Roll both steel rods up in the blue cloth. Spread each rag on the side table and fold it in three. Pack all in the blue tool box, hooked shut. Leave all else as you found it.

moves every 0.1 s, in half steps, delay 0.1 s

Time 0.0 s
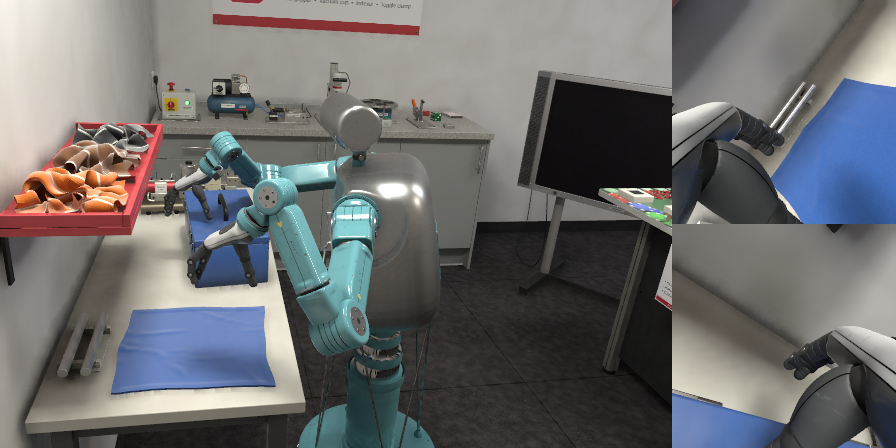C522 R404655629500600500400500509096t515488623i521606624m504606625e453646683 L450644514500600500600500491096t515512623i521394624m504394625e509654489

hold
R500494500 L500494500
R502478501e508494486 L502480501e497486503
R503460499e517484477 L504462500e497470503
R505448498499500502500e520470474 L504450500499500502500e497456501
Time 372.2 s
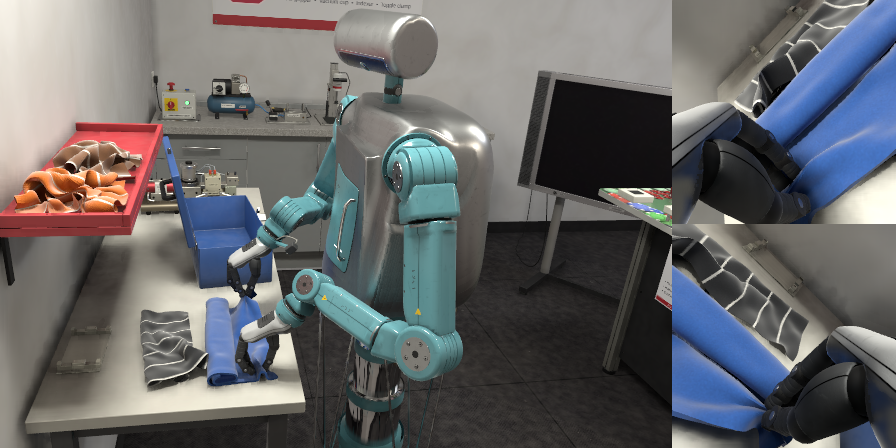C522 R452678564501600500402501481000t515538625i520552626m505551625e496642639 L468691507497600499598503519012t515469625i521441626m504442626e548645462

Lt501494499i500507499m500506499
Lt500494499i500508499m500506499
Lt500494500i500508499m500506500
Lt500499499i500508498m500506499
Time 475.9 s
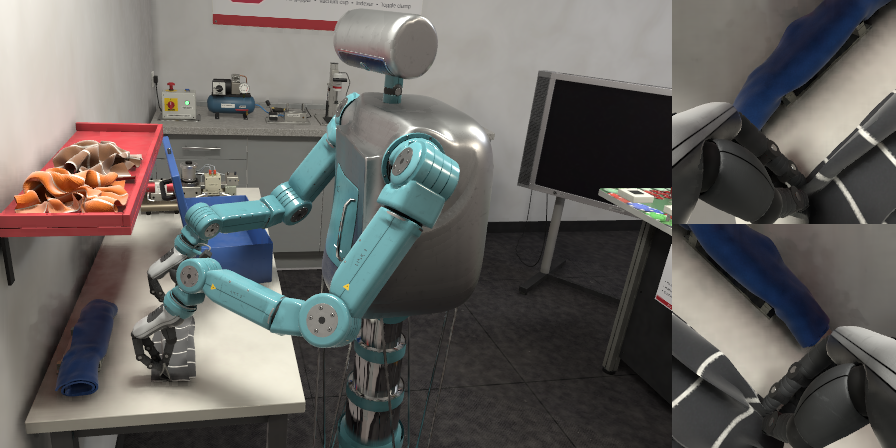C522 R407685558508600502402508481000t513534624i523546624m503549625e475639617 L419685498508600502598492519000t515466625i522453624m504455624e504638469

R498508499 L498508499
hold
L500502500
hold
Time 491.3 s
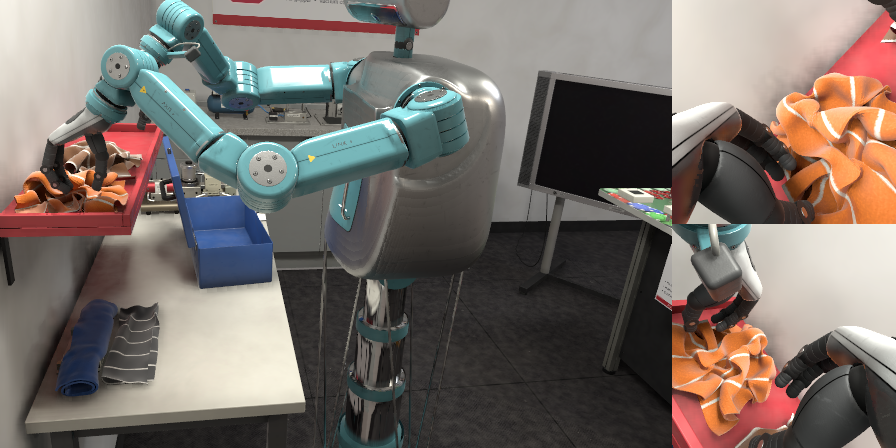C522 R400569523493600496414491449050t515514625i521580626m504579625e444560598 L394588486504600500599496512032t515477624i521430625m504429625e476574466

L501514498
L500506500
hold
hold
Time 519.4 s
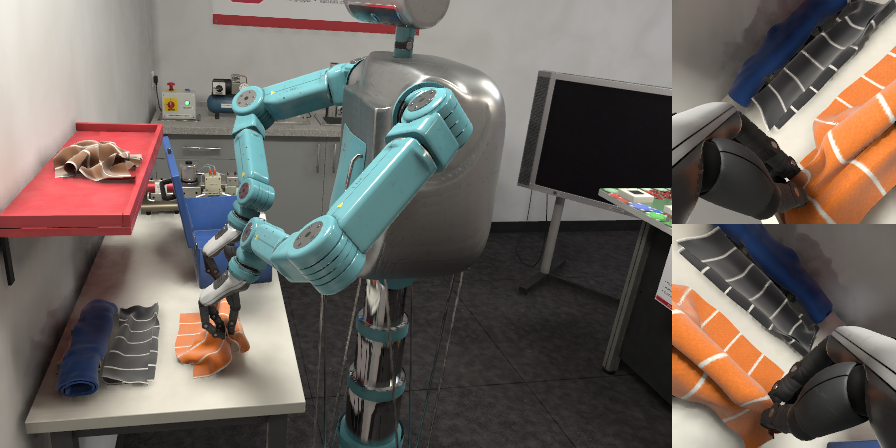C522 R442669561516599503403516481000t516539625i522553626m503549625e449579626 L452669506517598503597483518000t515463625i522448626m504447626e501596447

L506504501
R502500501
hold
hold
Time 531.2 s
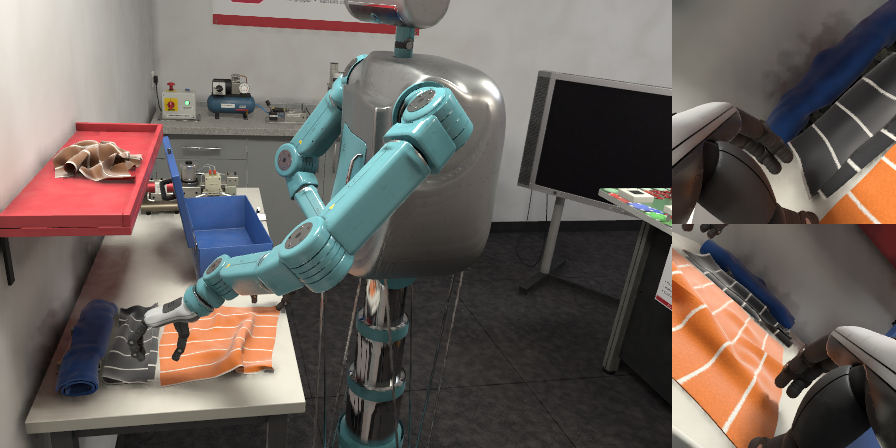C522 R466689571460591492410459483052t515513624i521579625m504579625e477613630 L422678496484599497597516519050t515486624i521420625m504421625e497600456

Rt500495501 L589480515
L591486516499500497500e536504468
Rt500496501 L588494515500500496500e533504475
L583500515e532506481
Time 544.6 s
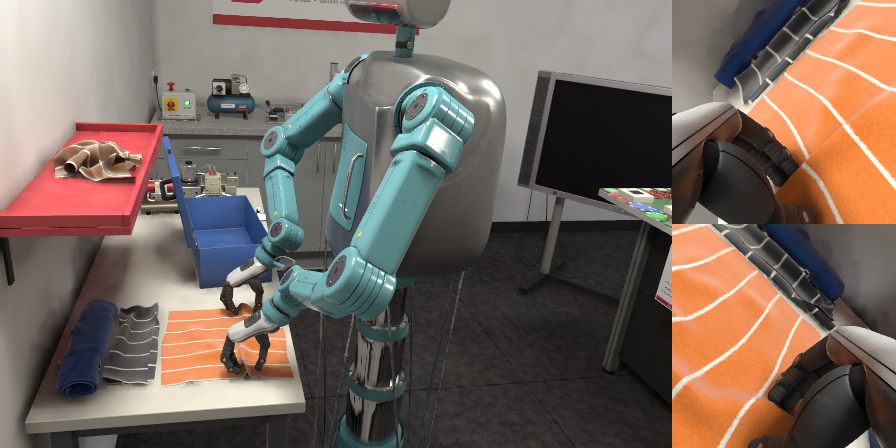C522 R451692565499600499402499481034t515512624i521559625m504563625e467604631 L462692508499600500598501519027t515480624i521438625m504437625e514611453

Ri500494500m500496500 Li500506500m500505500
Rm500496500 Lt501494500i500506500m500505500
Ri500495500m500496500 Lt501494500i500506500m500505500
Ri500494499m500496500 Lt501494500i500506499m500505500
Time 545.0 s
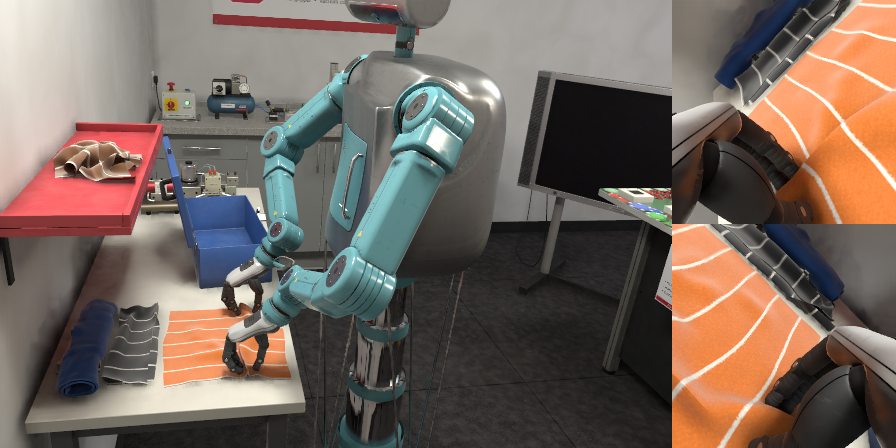C522 R450692565499600499402499481029t515512624i521553626m504558625e467604631 L461692508498600500598502519017t514476624i521444626m504443625e514611453

Rm500496500 Lt500494500i500506499m500505500
Ri500496499m500496500 Lt500494500i500506499m500505500
Rm500496500 Lt500493500m500505500
Rm500496500 Lt501498500m500506500
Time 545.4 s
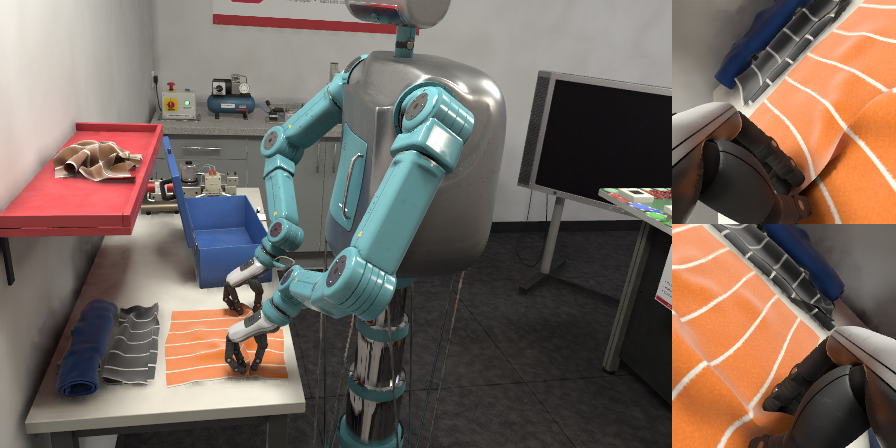C522 R450692565499600499402499481023t515513624i521548625m504553625e467604631 L462692508498600500598502519008t514472625i522450625m504448626e514611453

Rm500496500 Lt501490498i499505498m500503499
Rm500496500 Lt502481495i498509496m500505497
Rt500510500i500499500m500501500 Lt503474492i498513494m501506496
Rt501518499i499494498m500499499 Lm501507496
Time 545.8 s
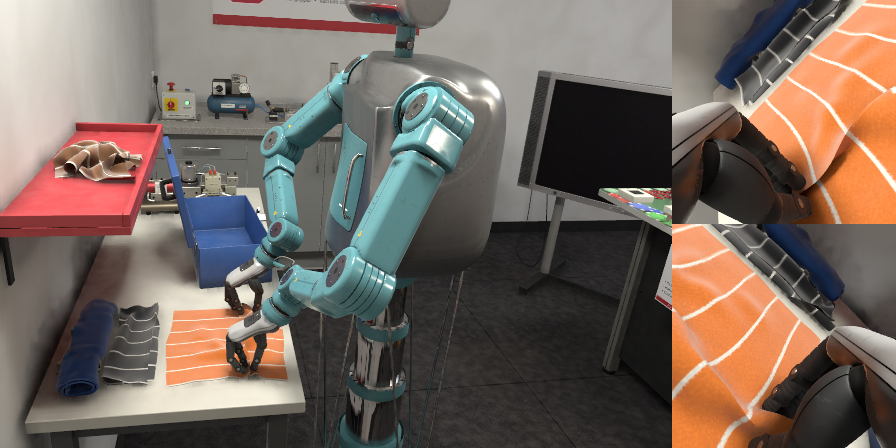C522 R450692565499600499402499481020t515513624i521547625m504548625e467604631 L461692508498600500598502519003t514471625i521454624m504451625e514611453

Rt502525496i499489495m500497498 Lt502476492i499511495
Rt502525494i499488494m500494497
Rt502519495m500493498
Ri498494497
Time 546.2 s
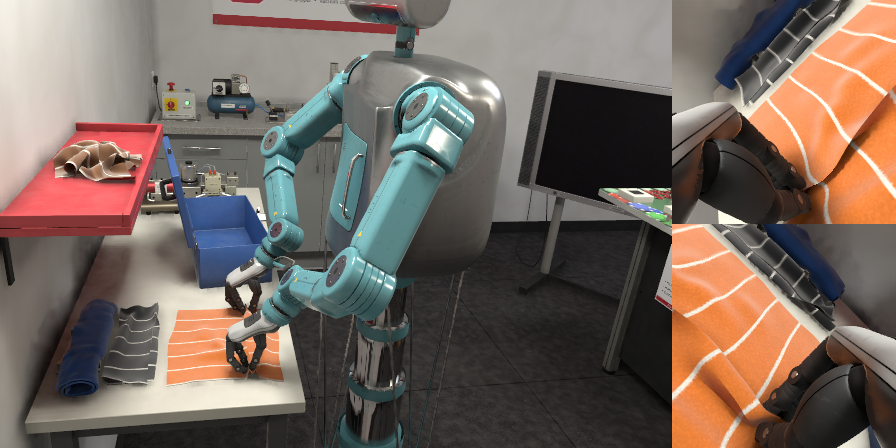C522 R451692565499600499402499481002t515526623i522541622m504546623e467604631 L461692508498600500598502519000t516469625i521455624m505452625e514611453

Rt502517496i499492496
Rt502518496m501497499
R499506502t502518495i500490495
Rt501519495
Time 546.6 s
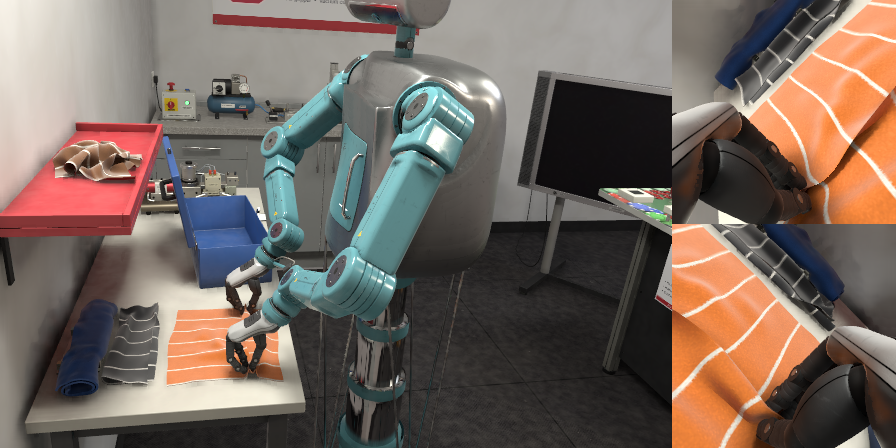C522 R451692565499600499402498481000t515528623i522544623m504543623e467604631 L461692508498600500598502519000t516469625i521455624m505452625e514611453

R499504502
hold
hold
hold
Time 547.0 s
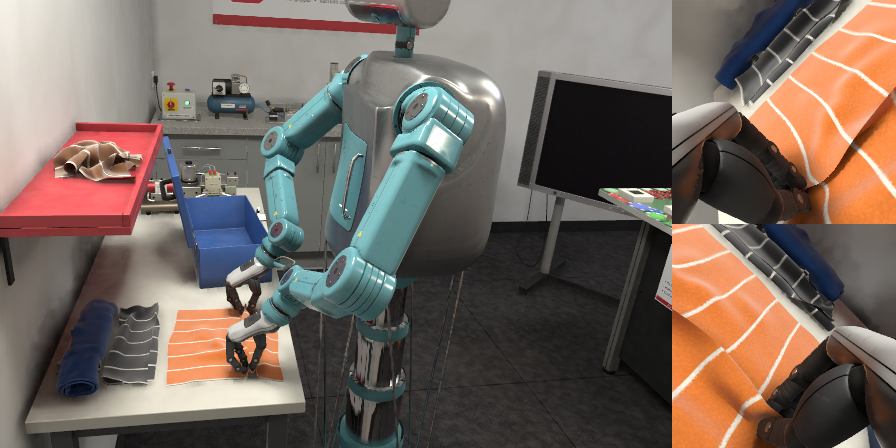C522 R451692565498600499402498481000t515529624i520545624m504543624e467604631 L461692508498600500598502519000t516469625i521455624m505452625e514611453

hold
R499498502 L502502496
R497490501 L502494496
R496478500 L499482497t501476492
R494470499 L496472498
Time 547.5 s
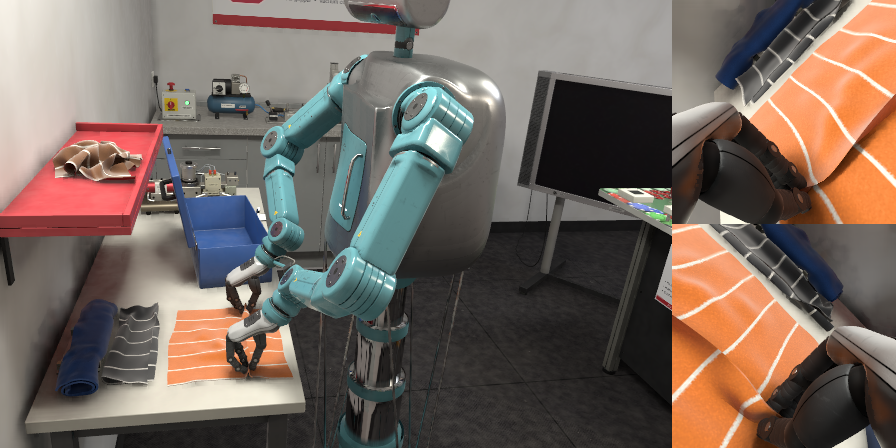C522 R450691565498600499402498481000t515529624i520545624m504544624e467604632 L462691507499600500598502519000t516468625i521455624m505453625e514610452

R491464500 L493466497
R487462501501502498500 L489464495m500507497
R481462498 L483464495
R477466497502500501500e481478503 L476464494
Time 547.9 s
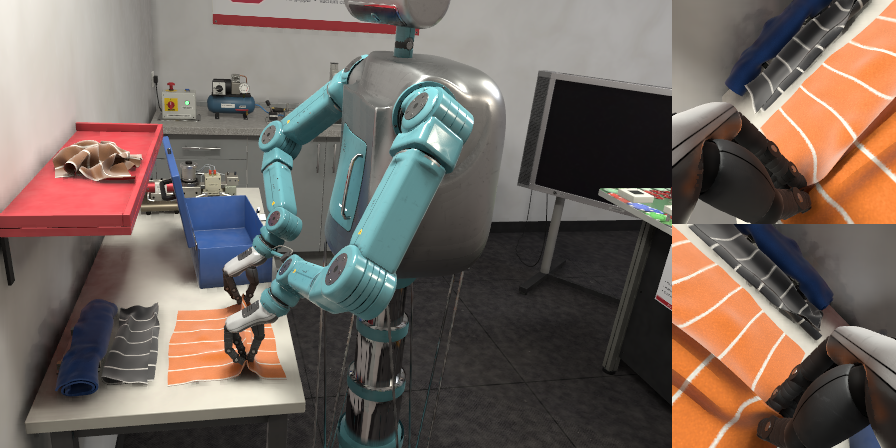C522 R449684565499600499402499481000t515529624i520545624m504544624e466601634 L460684507498600500598502519000t516468625i521455624m504453625e514608450

R474468495e480478500 L472468494
R470472493500500500500e483480499 L469472495
R466478494 L466478494t501475492
R462482492501500498500 L464482493e476482500
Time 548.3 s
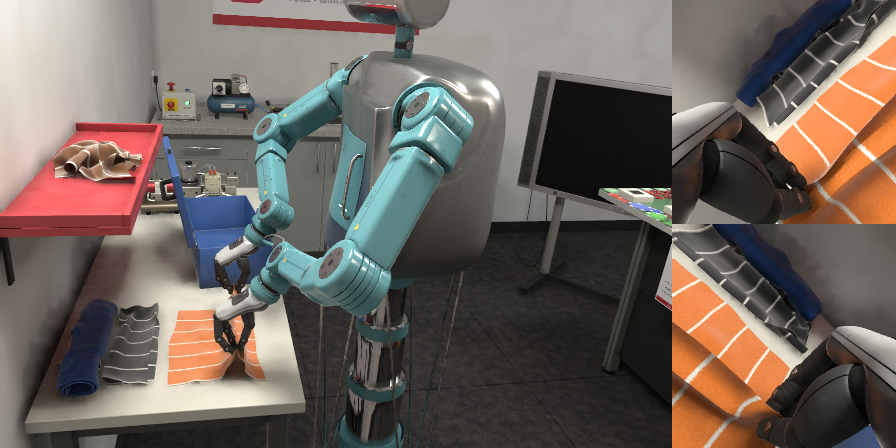C522 R443677564498600500402498481000t515529624i520545624m504544624e462597635 L455677506498600500598502519000t516468625i521455624m504453625e511605448

R460486491 L462486492501500498500
R458488492501500498500 L458490492m501507496
R459496493499500497500 L458494492500500496500
R459500493500500496500 L458498492
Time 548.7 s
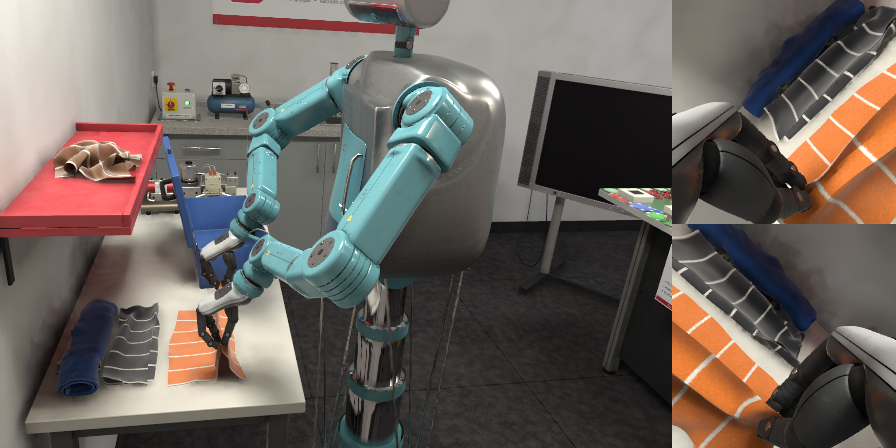C522 R435674563500600501402500481000t515529624i520545624m504544624e459594633 L446674504499600500598501519000t516468625i522454624m503453625e506602448

R458504492 L458504492502500496500
R458508492502500496500e487492481 L458510490502500496500
R460512491e487492479 L460514491502500496500
R462516492500500496500 L462516492500500496500
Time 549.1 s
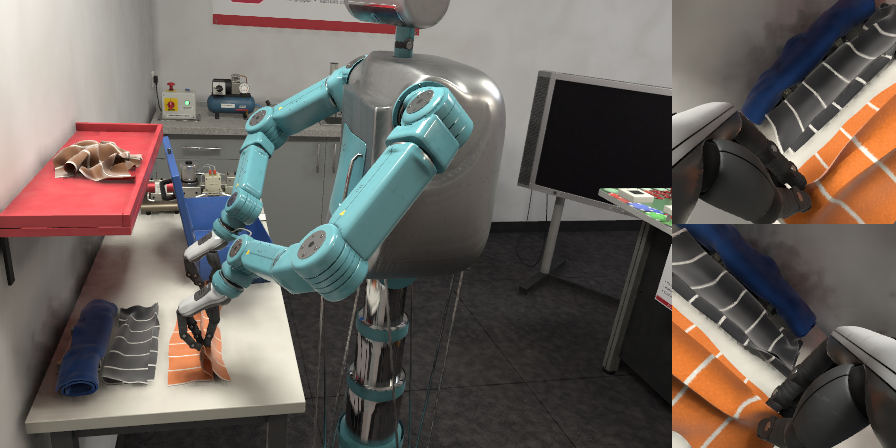C522 R426675561503600501402503481000t515529624i520545624m504544624e457592630 L438675502502600500598498519000t516468625i522454624m503453625e502601451

R466522494500500496500 L466522494
R467528494500500496500 L467526494502500496500
R474532495502500496500 L472532494502500496500
R477534497502500496500 L476532494502500496500
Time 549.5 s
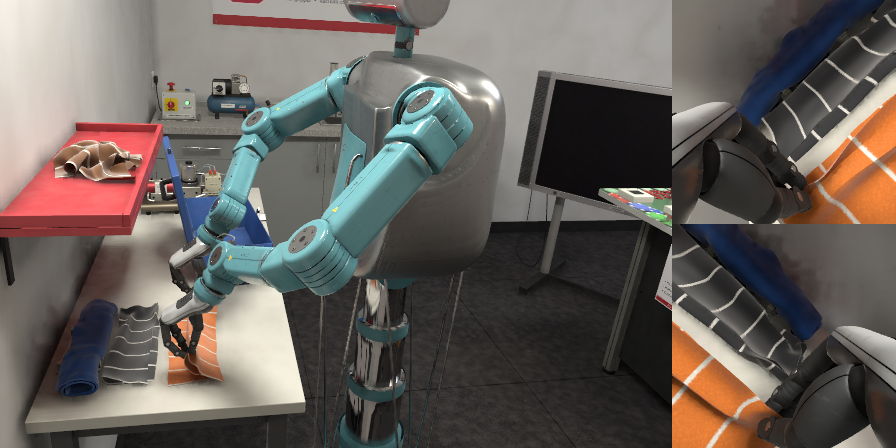C522 R419679559506600501402506481000t515529624i520545624m504544624e456592625 L430680501506600501598494519000t516468625i522454624m503453625e498601456

R484532497 L485532495
R487526499499500497500 L490526498499500497500
R494518499 L494520499e491500516
R496512498 L496514500
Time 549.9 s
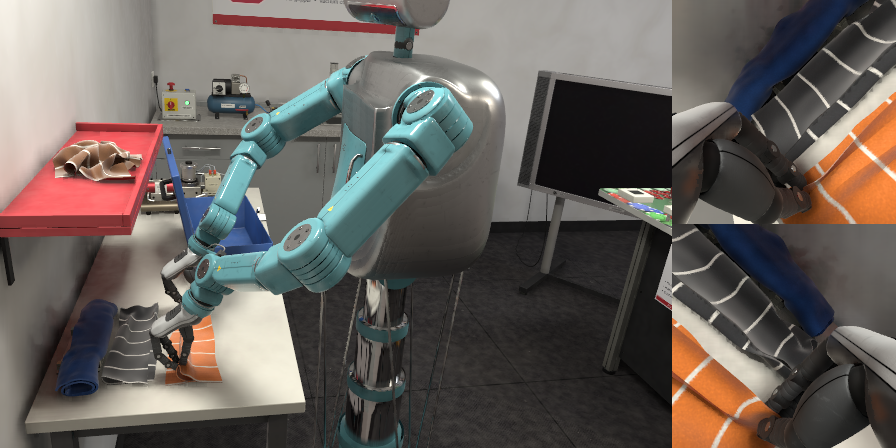C522 R415686559508600502402509481000t515529624i520545624m504544624e456595620 L427686500508600501598492519000t516468625i522454624m503453625e496603461

R498508499
hold
hold
hold
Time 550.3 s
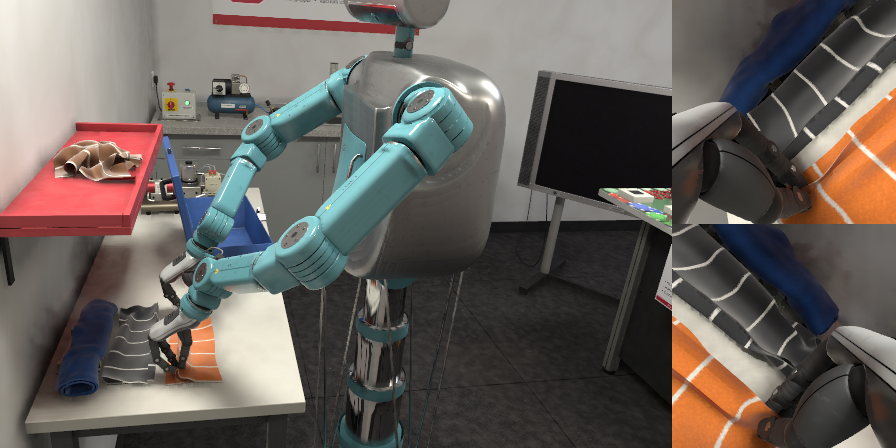C522 R414687559509600502402509481000t515529624i520545624m504544624e457596619 L426688500508600501598492519000t516468625i522454624m503453625e495603462

R496500500t501516496i500493497m500499499 L496500500502500501500t501478492i498509496m502504497
R490500498501500503500t501507498i501507501m500511501 L489500500501500503500t500491496i499495500m501492499
R485500495499500506500t500496500i501519502m500525503 L483500499499500506500t499505499i500481502m500483501
R484500497499500508500t500492500i500523502m500525501 L479498497499500508500t499511500i500480501m500480501
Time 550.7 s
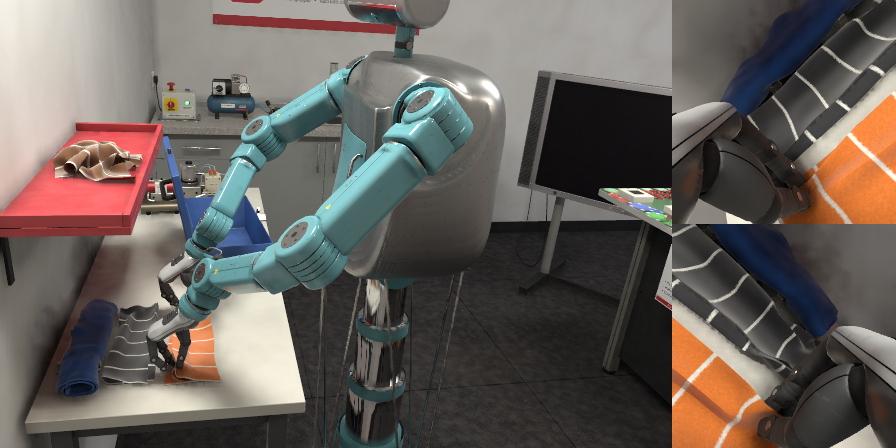C522 R413687558508600502402508481001t515530624i521546624m504546624e457596618 L425688500508600502598492519000t516467625i521452625m504452625e495603462

R482500496498500510500t499489501i500523499m500518500 L480498496498500510500t499515500i500478500m501486500
R483498495497500512500t500494501i500514499 L482496496500500511500t500509500i500488499m501489499
R483494495496500514500i500506500e500500496 L484494497499500513500i500494500m500494500
R485490495496500514500e498498499 L484490497498500514500i500499500
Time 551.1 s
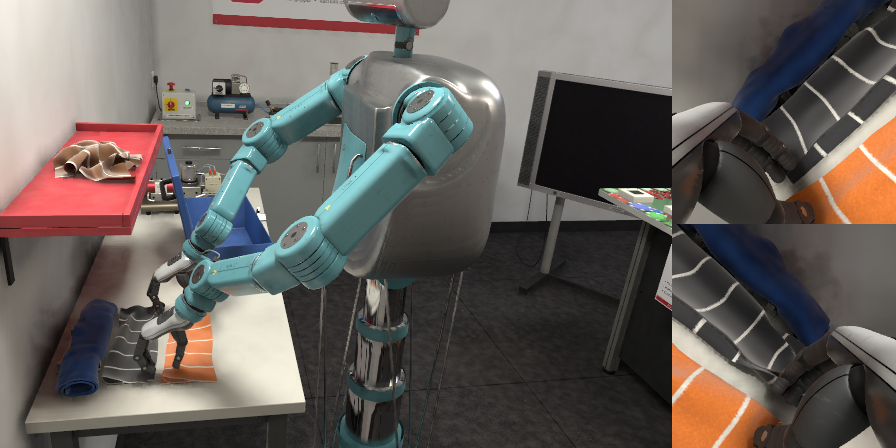C522 R409687558500600500402500481035t515522624i521572625m504571625e457597617 L420687499500600501598500519034t515478624i521428625m504431625e495603464

R488484497499500513500 L487484499497500512500
R494480499498500510500 L494480499498500510500
R499476502499500506500 L500478500
R505476502 L507478499
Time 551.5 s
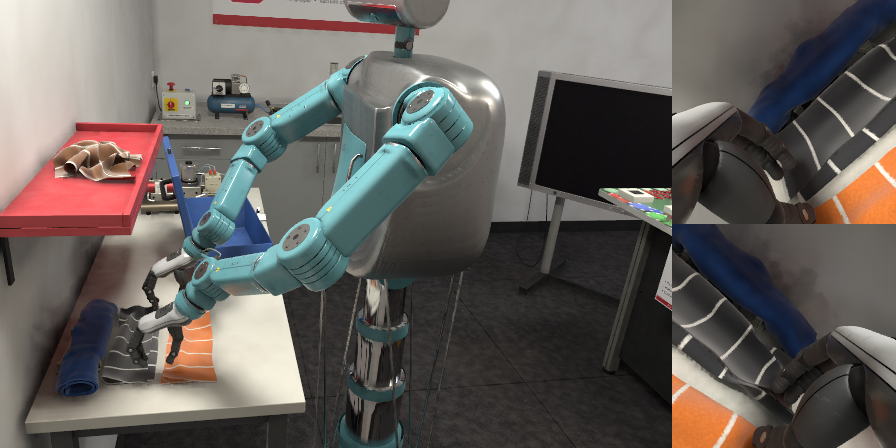C522 R407684557492600498402491481035t515522624i521572626m504572625e457597618 L418684499492600499598509519035t515479624i521428625m504428625e496604463

R510476502 L511476500499500502500
R514478502499500502500 L514478502
R518480504 L517480505
R518484504 L518482504
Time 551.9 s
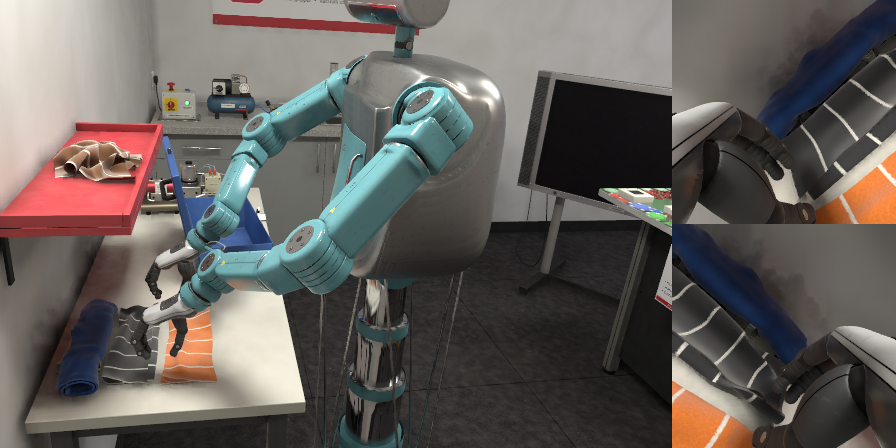C522 R409679557490599498402490481035t515522624i521572626m504572625e457595622 L420679499490600499598510519035t515479624i521428625m504428625e497603459

R514488504 L514488502499500502500
R510492502 L510492502e501494492
hold
hold
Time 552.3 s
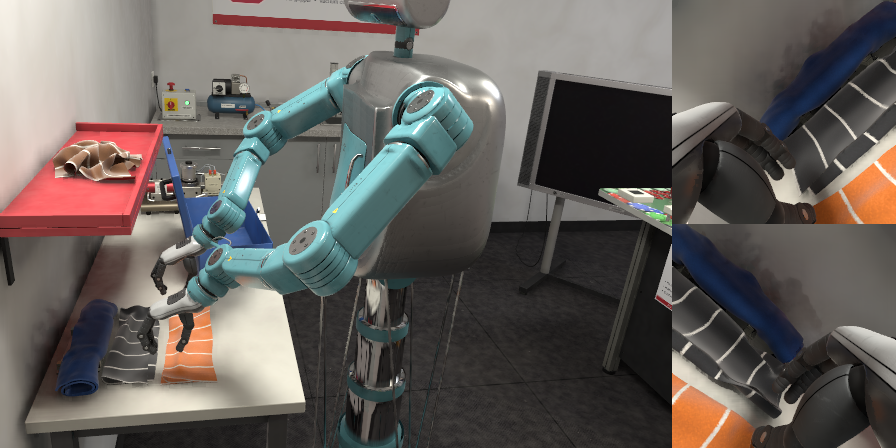C522 R412676558490599498402490481035t515522624i521572626m504572625e457594625 L423676500489599498598511519035t515479624i521428625m504428625e499602456

hold
hold
R511496500t500498500i500502500m500502500 L509498504t500503500i500497500m500497500
R520494500t500494500i500505500m500506500 L518496508501500498500t500505500i500495500m500494500
R530494500m500505500 L530494511i500495500
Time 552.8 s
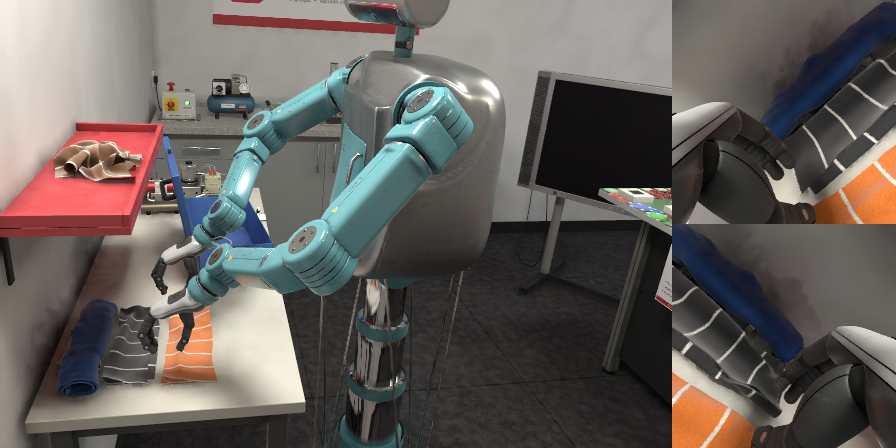C522 R412676558490600498402490481035t515522624i521572626m504572625e457594625 L423676500490599498598510519036t515479624i521428625m504428625e499602456

R539496502t500496500 L537494514501500498500
R548498501501500498500e503502512 L543498517501500498500
R550500500500500496500e503502508 L546500520500500496500
R548506499501498494500e506506507 L548506521501500494500
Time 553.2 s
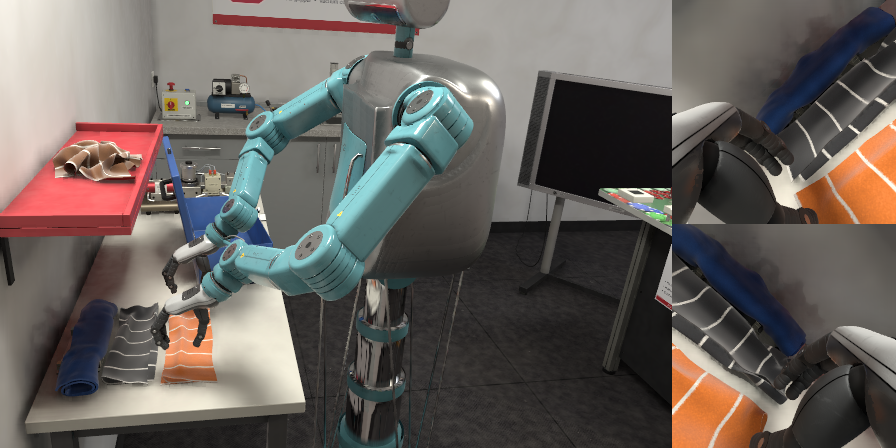C522 R420675558491600498402490481045t515517624i521577626m504577625e458595628 L431675503491600499598509519046t515483624i521423625m504423625e502603454

R548512501501500494500e509510504 L547512518501500494500
R541516501502500495500 L539516515501500494500
R533516499502500496500 L532516512
R522514499502500496500 L523514508502500496500
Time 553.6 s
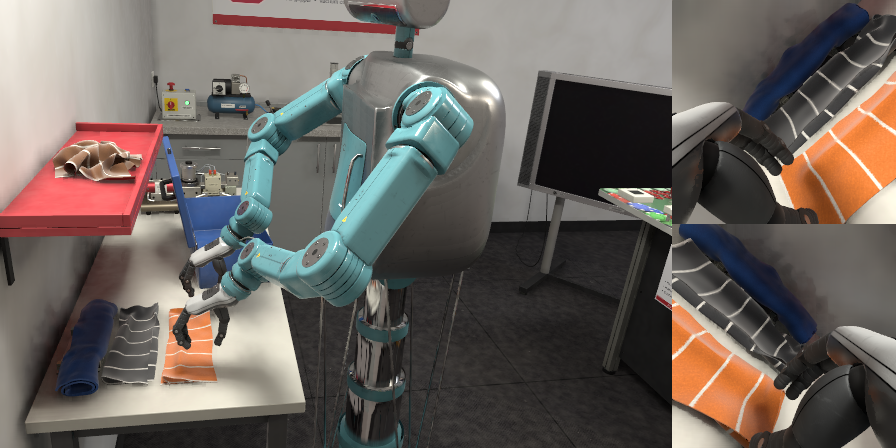C522 R430677558494600499402494481046t515516624i521577626m504577625e460596629 L441677507495600499598505519046t515484624i521423625m504423625e505605453

R515510500 L515510506
hold
R503502499 L502502501
hold
